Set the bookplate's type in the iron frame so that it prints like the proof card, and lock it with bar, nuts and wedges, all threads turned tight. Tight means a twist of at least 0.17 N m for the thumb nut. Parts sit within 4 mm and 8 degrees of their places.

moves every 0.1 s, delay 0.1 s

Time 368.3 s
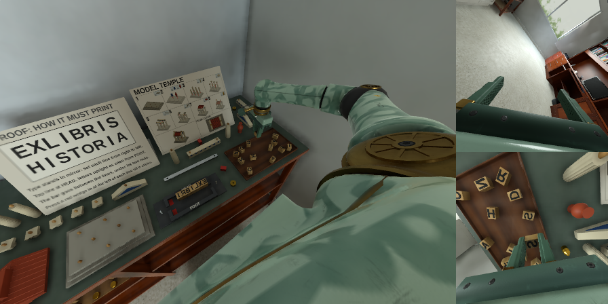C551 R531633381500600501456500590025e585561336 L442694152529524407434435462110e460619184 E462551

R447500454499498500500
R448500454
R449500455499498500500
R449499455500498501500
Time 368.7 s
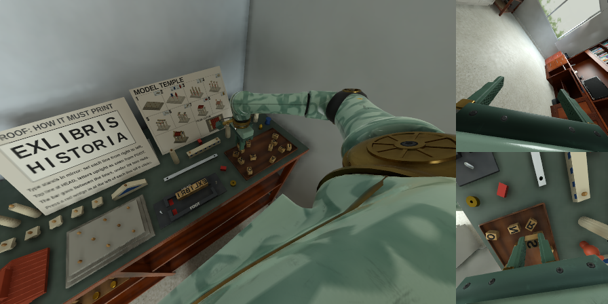C551 R510633362501600500453500589025e576565338 L442694152529524407434435462110e459619184 E462551

R449499455500498501500
R450499455500498500500
R449499455500498500500
R449500455
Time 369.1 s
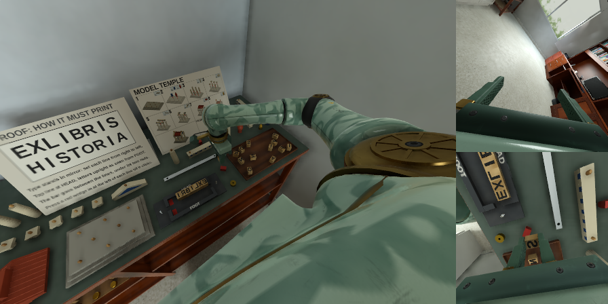C551 R488633343500600500451500587025e560571341 L442694152529524407434435462110e459619184 E462551

R449500455499498501500
R449499455
R451499456
R453499458500499500500
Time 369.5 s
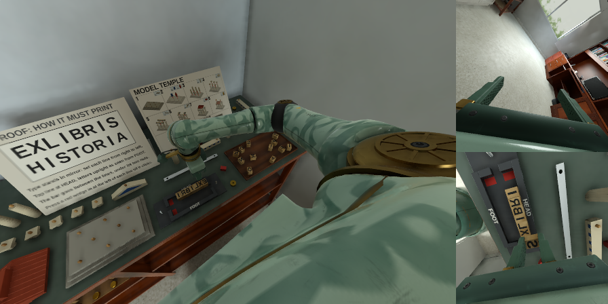C551 R467633324500600499449501586025e537575340 L442694152529524407434435462110e460619184 E462551

R460502464
R468505471500499501500
R481510483
R492512493
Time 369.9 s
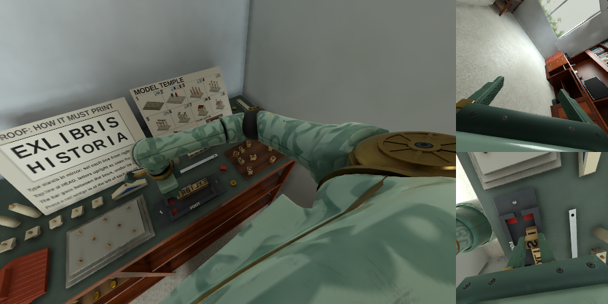C551 R450634309501600500448501585025e518576333 L442694152529524407434435462110e460619184 E462551

R499509499
hold
hold
hold
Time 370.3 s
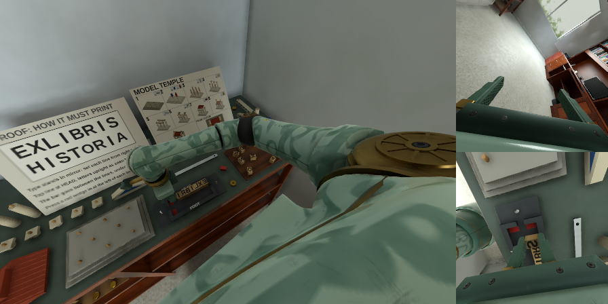C551 R448637307500600499448500585025e516578331 L442694152529524407434435462110e460619184 E462551

R500506500
R500512500500499500500
R500515500
R501514500
R501510501
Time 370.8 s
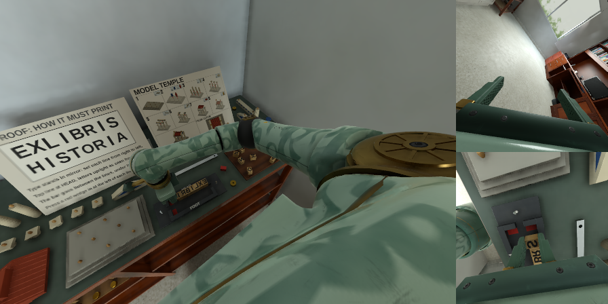C551 R448641307500600499447501585025e516581330 L442694152529524407434435462110e460619184 E462551

R501506502
R501503502
R501501502
hold
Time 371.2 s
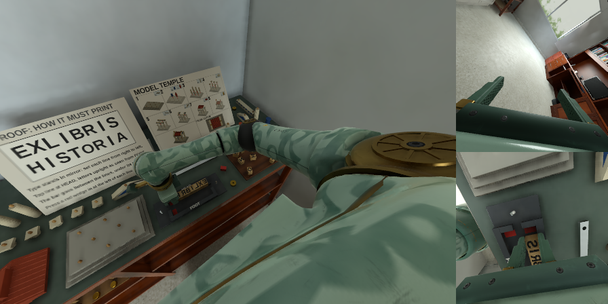C551 R448645308500600499447500585025e517582329 L442694152529524407434435462110e460619184 E462551

hold
R500500502501500500510
R500500502501500500507
hold
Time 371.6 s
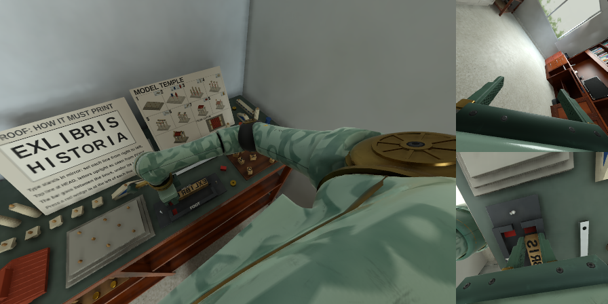C551 R448645308500600500447500585035e517582329 L442694152529524407434435462110e459619184 E462551

hold
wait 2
R500492499
R502485500
R509478505500497500500
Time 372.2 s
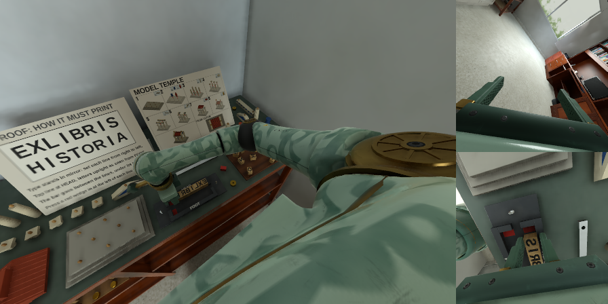C551 R448644308500600500447500585032e517582329 L442694152529524407434435462110e460619184 E462551

R519477512500493500500
R534484521500487500500
R547494528499482499500
R554499533499479499500e557499514
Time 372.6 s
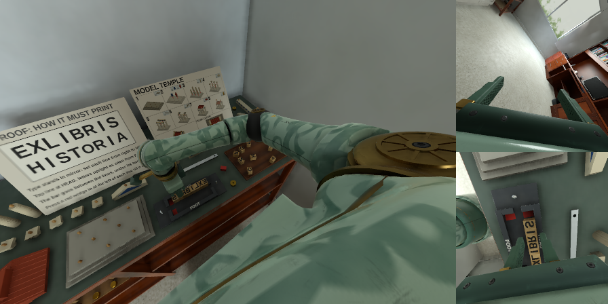C551 R456636313499600500439499579032e525577335 L442694152529524407434435462110e460619184 E462551

R555501533500477500500
R556501533500475500500
R556500533500474499500
R555500533500474499500
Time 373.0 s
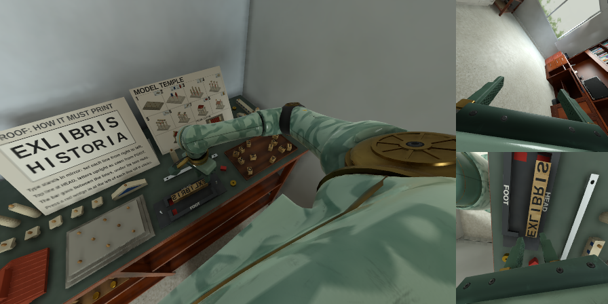C551 R478635327499600500417499555032e550576340 L442694152529524407434435462110e460619184 E462551

R555500533499473500500
R556500534499473500500
R556500534500475500500
R554500532500477500500
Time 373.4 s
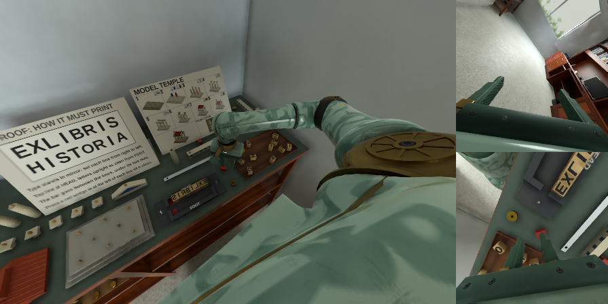C551 R501635341499600499402500520032e573570338 L442694152529524407434435462110e460619184 E462551

R551500530500480499500
R544500527500484499500
R535502521500488500500
R522506513500492500500
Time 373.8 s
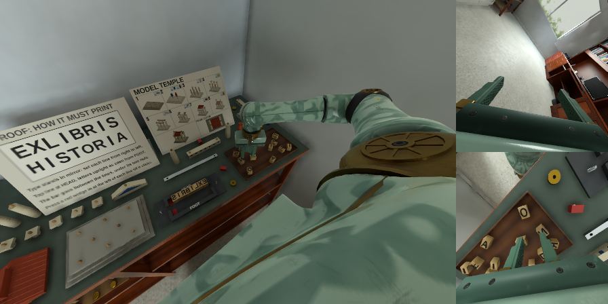C551 R522635354500600500400500492032e588562333 L442694152529524407434435462110e460619184 E462551

R511509506
R503507502
hold
hold
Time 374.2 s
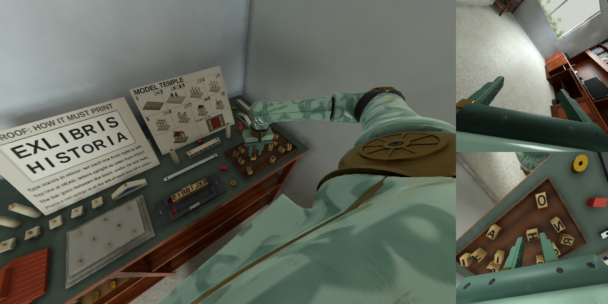C551 R528638358500600500401500485032e591560331 L442694152529524407434435462110e460619184 E462551

hold
R499504500
R499509500
R499512499
R500512499
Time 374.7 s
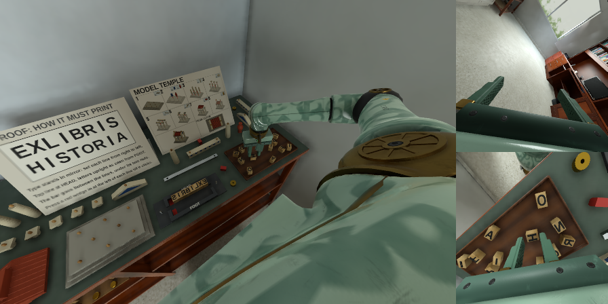C551 R528640358500600500401500485032e591561332 L442694152529524407434435462110e460619184 E462551

R500510500
R500508500
hold
hold
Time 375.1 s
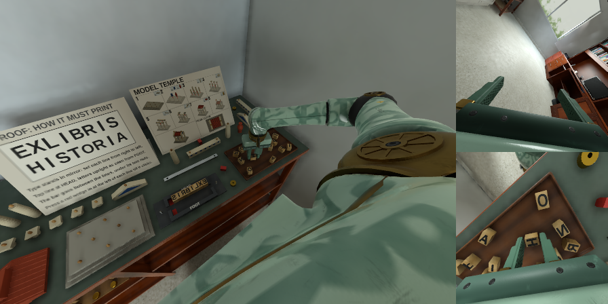C551 R528645358500600500401500485032e590563332 L442694152529524407434435462110e460619184 E462551

hold
R500499500500499500484
hold
R500500500
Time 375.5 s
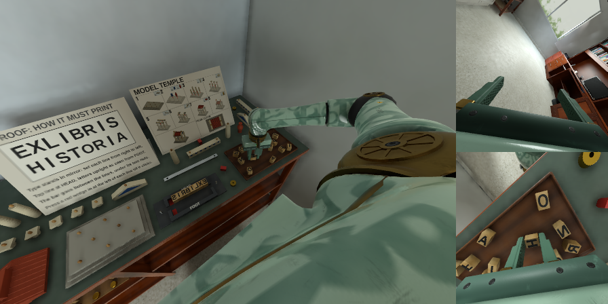C551 R528645357500600500401500484025e590564332 L442694152529524407434435462110e460619184 E462551

hold
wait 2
R500492500
R499484499500501500500
R494475495500505500500
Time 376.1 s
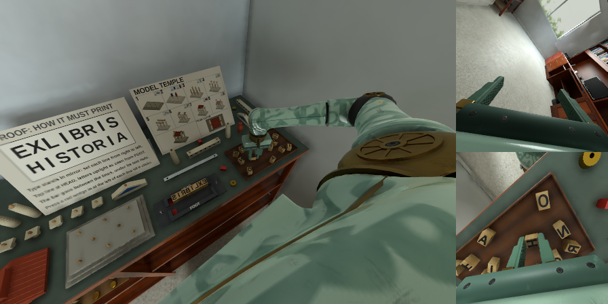C551 R528644357500600500401500484025e590563332 L442694152529524407434435462110e460619184 E462551

R487471489500511500500
R474476477500519500500
R461486466500526500500
R454495460500532499500
